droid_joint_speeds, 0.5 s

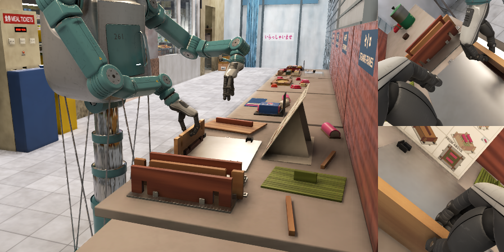R joints 31 -4 -87 82 -7 -75 83, 311 133 71, -1 9 -100, 98 18 0, 10, tips 15 35 124, 21 60 125, 4 60 124. L joints 26 51 -25 92 89 -78 -65, 413 299 207, 0 -1 -100, -17 99 -1, 96, tips 15 10 124, 21 -102 125, 4 -104 126. Torso joints 468. Base. Camera 1004 -1105 456, -47 85 -25, 87 49 0

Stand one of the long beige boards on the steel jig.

[0.02, 0.01, 0.04, 0.14, 0.03, -0.12, -0.05, 0.82, -0.002, -0.031, 0.007, 0.000, 0.024, 0.005, 0.000, 0.017, 0.003, 0.00, 0.00, 0.00, 0.00, 0.00, 0.00, 0.00, 0.00, 0.000, 0.000, 0.000, 0.000, 0.000, 0.000, 0.000, 0.000, 0.000, 0.000, 0.000, 0.000, 0.000]
